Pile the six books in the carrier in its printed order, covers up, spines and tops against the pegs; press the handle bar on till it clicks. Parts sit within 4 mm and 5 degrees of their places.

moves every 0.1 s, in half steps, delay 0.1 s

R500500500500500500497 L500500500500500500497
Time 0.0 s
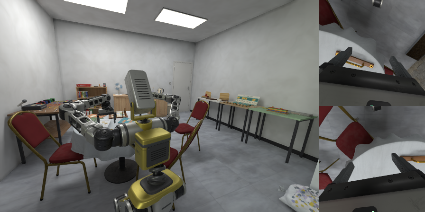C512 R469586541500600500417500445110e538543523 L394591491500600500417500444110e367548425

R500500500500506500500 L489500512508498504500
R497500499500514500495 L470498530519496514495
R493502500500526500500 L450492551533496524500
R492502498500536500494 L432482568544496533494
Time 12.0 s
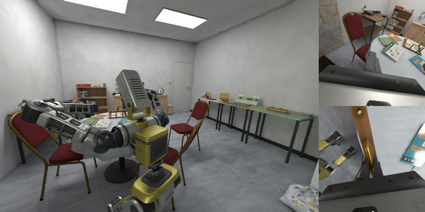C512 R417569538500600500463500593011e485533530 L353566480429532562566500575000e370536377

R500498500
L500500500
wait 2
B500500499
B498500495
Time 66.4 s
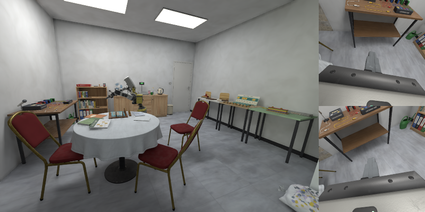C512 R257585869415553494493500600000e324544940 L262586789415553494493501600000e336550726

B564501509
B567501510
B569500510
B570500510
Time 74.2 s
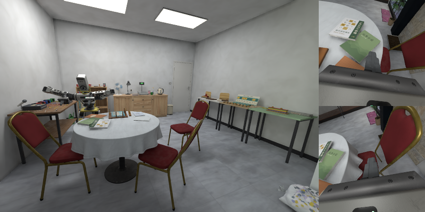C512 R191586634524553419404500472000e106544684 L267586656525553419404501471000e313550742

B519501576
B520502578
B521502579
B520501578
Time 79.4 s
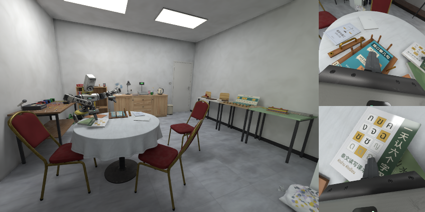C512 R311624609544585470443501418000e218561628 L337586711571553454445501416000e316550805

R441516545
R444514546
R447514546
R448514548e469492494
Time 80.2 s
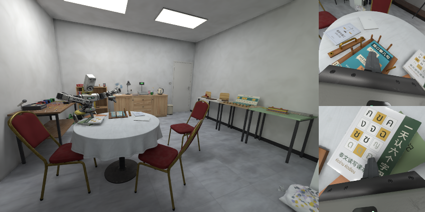C512 R290624629544585470443501418000e201556624 L337586711571553454445501416000e316550805

R456512556
R459512557 L499498496
R459512557 L492490481505506504500
R462512555 L484482465510514508500
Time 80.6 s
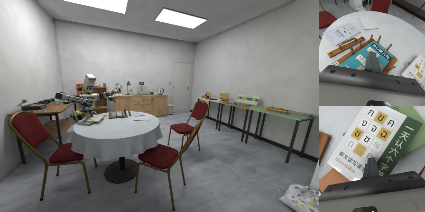C512 R281624641544585470443500418000e197555623 L337585710571554454445501417000e316550805

R468512546e508494504 L476486446515520511500
R476510536 L470494435519522514500
R483498521 L468500432520524515500
R488484508502502503500 L468506432518526516500
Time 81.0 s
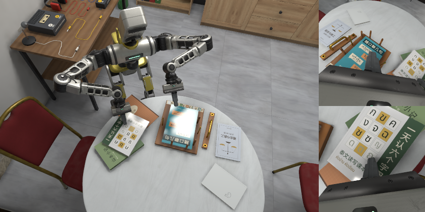C559 R457807401518585451406500465000e379738424 L531766409520565427403505478000e575729498

R490468505506510500500 L435510462525526503500e461490451
R481464506511518498500 L437514463525526501500
R473472505514526497500 L436516465525524501500
R470482506513530499500 L436522465525524501500
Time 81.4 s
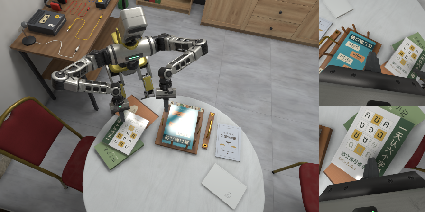C559 R454801402514588455403503475000e376736426 L516769400505579439400506498000e566727487

R467488509515530499500 L436526465523526502500
R467492509516530498500 L436532465523526502500
R467498509516530498500e483498511 L438538466523524500500
R469500509516530498500e483498511 L438546466525524501500
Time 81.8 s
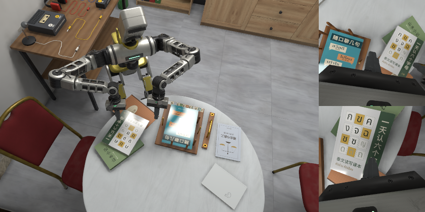C559 R447799404506593463400506498000e373735429 L502775392494589455402503518000e554731474

R469500509516532498500e486502510 L440558466523524502500
R469504509516532498500 L444572468521524502500
R469506509516530498500 L458582475517518500500
R469510509513528499500 L470584482513512501500
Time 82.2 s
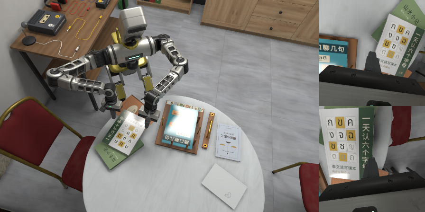C559 R440799406501597474403507523000e369736431 L489789385486595473407496536000e538740462

R476514508511524498500 L485568490506506500500
R481518506509518499500 L493546495
R490512505506510500500 L499522497
R497504501 L500508500
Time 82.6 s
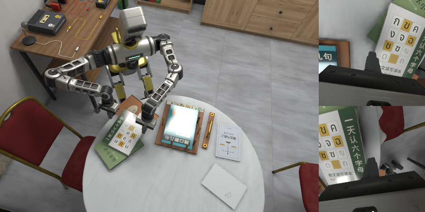C559 R434802407498598482408505539000e366739432 L486802383485597478408495539000e531749458

hold
hold
hold
R503496497498504499500 L502490488495504502500
R506494496498508499500 L502482479490508505500
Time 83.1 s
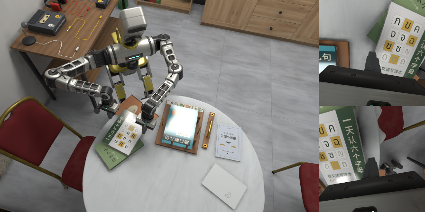C559 R434802408498598483408505539000e366739432 L486803384485596478408495539000e531749458

R508500495498508499500 L500494478490508505500
R506508496500506500500 L500508483492508505500
R503508497500504500500 L500510489
hold
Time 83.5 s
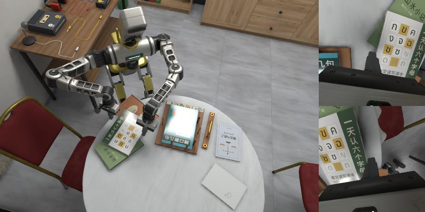C559 R436802407497598482411506544000e367738431 L486802379480594472411495545000e532750458

R499500502 L498500499498500499500
hold
hold
L500500500
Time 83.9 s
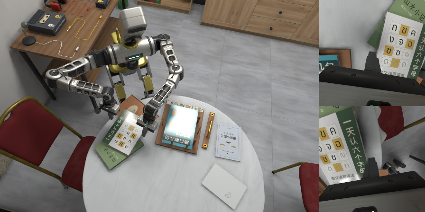C559 R436803407497598482411506545000e368738431 L486802379480594471411495545000e532751458

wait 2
R503516497 L495518502
R508532495 L490534503
R507538494 L490540503
R505534498499500502500 L492536503
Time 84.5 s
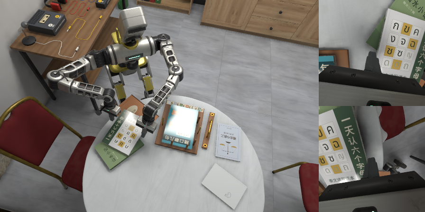C559 R437807406497598482411506545000e369739430 L485807379480594471411495545000e532752457

R508522497e514496490 L492522505
R513508494500500500500 L486508508
R513498494 L482500508
R510498495 L482500508
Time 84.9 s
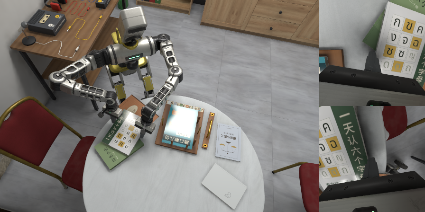C559 R439811405496598482411505545000e372739428 L483811380481594471411495545000e532755457

R510498495 L480500507
L480500507503502503500
hold
hold
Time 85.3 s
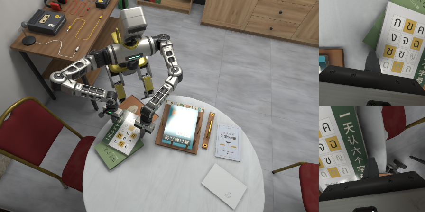C559 R439811405494598483411503546000e373739427 L483811380482594471410497544000e531754457

hold
R513482494 L482482508
R515460495 L486462510
R524434494 L496438511
R536420496498496495500 L510422512502500505500
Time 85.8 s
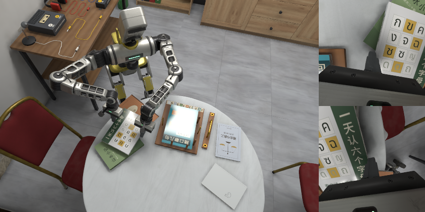C559 R439806405494598483411502546000e373738427 L484806380483594471410497544000e532752457

R555414497498494495500 L528418515502498505500
R567416498496494494500e552452494 L545420517502498505500
R582426499495494496500 L557428520502498505500
R589436502495492496500 L567438521500496504500
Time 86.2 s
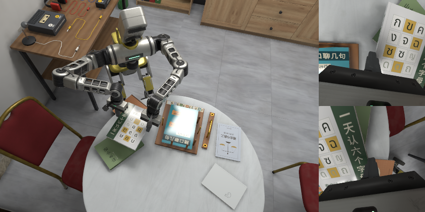C559 R450790406495598483410503543000e380730427 L495789382483594470409497541000e538744460

R595446502496492494500 L575450522500496504500
R600454502498492495500 L579456524502496505500
R602462502498490495500 L581464522502494505500
R606470504496490494500 L583472523502494505500
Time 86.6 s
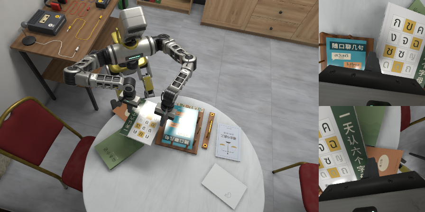C559 R468780407495598483407502538000e397723424 L515779386485594470407497536000e550739467

R606476504496492494500 L585476524500496504500
R608482503498492495500 L586482522500496504500
R610488503498490495500 L586490522500494504500e539498532
R609494505498490495500 L588496523502494505500e535500532
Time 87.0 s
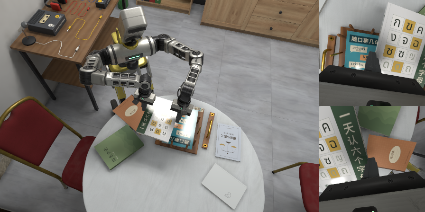C559 R489776408496598483405502532000e417721424 L537776390486594468405497531000e561739475

R609502505498490495500 L586502522502496505500
R607510505497492492500 L584508521501496503500
R597518505497492492500 L575520518501496503500
R584524504498492495500 L560528516500496504500
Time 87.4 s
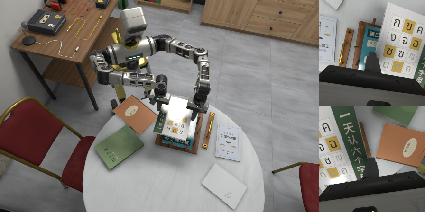C559 R510778410498598483404503527000e437724428 L559778395489594468403497525000e568740482

R559528501498494495500 L534530511500498504500
R537526499 L510526506
R520514499 L493516502
L487504501
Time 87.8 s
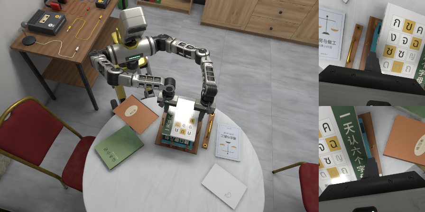C559 R519785410498598483403502524000e449730431 L568784396489594468403497523000e572744486

R511496500
hold
hold
R510514497495498496500 L482514502498502506500
R510534497493498495500 L480532501
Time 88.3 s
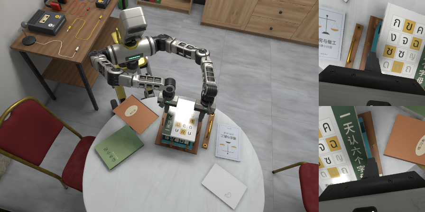C559 R519785411498598483403503524000e449730431 L568785397489594467403497523000e573745486

R510550497e500510494 L481550499498502506500
R509556499 L480558501
R511560500 L482564502
R511560498 L482562502
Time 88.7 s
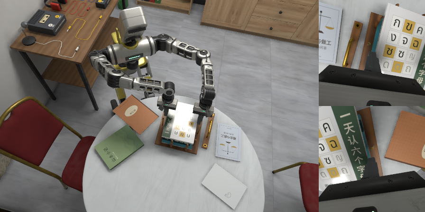C559 R519798410498598481403503524000e449735429 L568797397489593465403497522000e575751488

R510552497 L483554500
R510542495 L482544497
R512526492 L482528495
R512512492 L483514494
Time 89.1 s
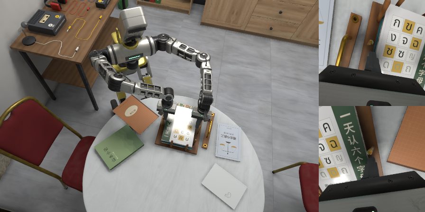C559 R519808410498598481403503524000e450739428 L568808396489593465403497522000e576755487

R511502494 L482506495
R510502497 L484504498
R507504498 L489504500
R504504500 L498502499
